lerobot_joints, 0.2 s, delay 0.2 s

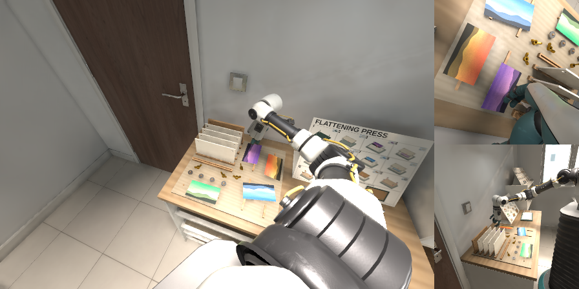R joints 5 61 86 59 -82 -109, 389 -627 127, 31 -61 -73, -9 74 -67, 72, tips 15 3 124, 24 90 125, 6 91 125, -10 40 66, -21 40 59. Torso joints 424. Base. Head -40 46. Camera 54 -58 707, 53 -44 -72, -64 -77 0
{"j1.pos": 4.9, "j2.pos": 61.2, "j3.pos": 86.5, "j4.pos": 58.8, "j5.pos": -81.7, "j6.pos": -108.6, "grip.pos": 75, "thumb_x.pos": 14.9, "thumb_y.pos": 3.4, "thumb_z.pos": 124.4, "index_x.pos": 23.8, "index_y.pos": 90.3, "index_z.pos": 125.5, "middle_x.pos": 5.9, "middle_y.pos": 90.6, "middle_z.pos": 125.4, "ring_x.pos": -9.9, "ring_y.pos": 40.0, "ring_z.pos": 66.1, "little_x.pos": -21.2, "little_y.pos": 39.6, "little_z.pos": 59.2, "t1.pos": 423.8, "forward.pos": 0.0, "left.pos": 0.0, "turn_left.pos": 0.0, "pan.pos": -40.0, "tilt.pos": 46.1}

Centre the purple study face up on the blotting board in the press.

{"j1.pos": 7.2, "j2.pos": 62.2, "j3.pos": 73.8, "j4.pos": 72.7, "j5.pos": -75.1, "j6.pos": -82.4, "grip.pos": 75, "thumb_x.pos": 14.8, "thumb_y.pos": 3.0, "thumb_z.pos": 123.9, "index_x.pos": 23.8, "index_y.pos": 90.5, "index_z.pos": 125.5, "middle_x.pos": 5.9, "middle_y.pos": 90.0, "middle_z.pos": 125.3, "ring_x.pos": -10.0, "ring_y.pos": 40.0, "ring_z.pos": 65.7, "little_x.pos": -21.8, "little_y.pos": 39.7, "little_z.pos": 58.6, "t1.pos": 423.8, "forward.pos": 0.0, "left.pos": 0.0, "turn_left.pos": 0.0, "pan.pos": -40.0, "tilt.pos": 46.1}
